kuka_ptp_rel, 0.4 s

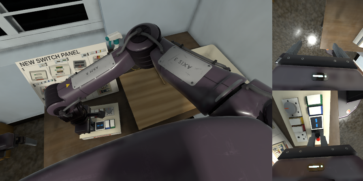R joints 84 -14 -111 82 -70 -4 -73, 339 132 87, 0 0 -100, -98 19 0, 17. L joints 92 92 -112 115 -72 -8 112, 332 421 127, 0 0 -100, 0 -100 0, 110. Torso joints 749. Base. Head -20 60. Camera 117 -19 703, 47 -17 -87, -34 -94 0

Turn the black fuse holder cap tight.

R: PTP_REL {A1 -4.34, A2 1.57, A3 4.63, A4 -0.90, A5 -4.63, A6 -4.87, A7 41.00}
R: GRIP(0.0)
L: PTP_REL {A1 0.12, A2 0.14, A3 0.12, A4 0.13, A5 -0.22, A6 0.05, A7 0.01}
SET_torso({t1 -1.1})
